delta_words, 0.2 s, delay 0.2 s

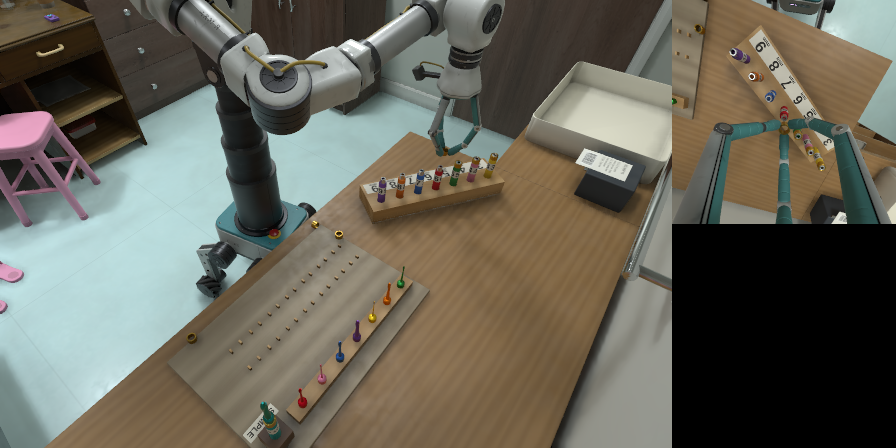R 238 562 738, 0 100 0, 76 0 65, 12, tips 0 -12 198, 11 6 199, -11 7 199. Base. Camera 724, -1 74 67, 100 1 0

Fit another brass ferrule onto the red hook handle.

R left 2 down 31 tipaway 1 close 1t500517494i475485488m525486488 B500500500
